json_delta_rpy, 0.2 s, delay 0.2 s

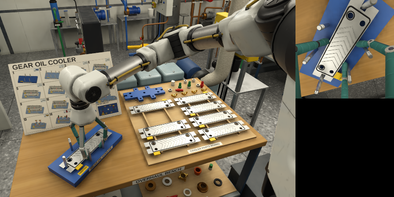R 515 -299 887, 0 0 -100, -92 40 0, 69, tips 0 -48 199, 31 19 199, -33 19 199. Base. Camera 244 213 1483, 9 -82 -56, -99 -12 1

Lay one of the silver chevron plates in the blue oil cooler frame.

{"arm": {"position": {"x": -2.8, "y": -3.4, "z": 36.9}, "rotation": {"roll": 0.1, "pitch": 0.1, "yaw": -0.5}, "grip": 0.44, "thumb": {"thumb_x": 0.0, "thumb_y": -2.4, "thumb_z": 0.1}, "index": {"index_x": 2.0, "index_y": 0.7, "index_z": 0.1}, "middle": {"middle_x": -1.7, "middle_y": 0.8, "middle_z": 0.0}}}
